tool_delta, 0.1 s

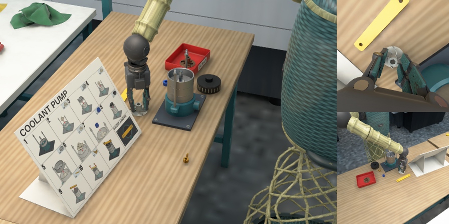R -101 1096 1476, 0 100 1, 98 0 22, 36. Camera 1131, 0 61 79, 100 0 0

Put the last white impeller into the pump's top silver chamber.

R499500499500500500464
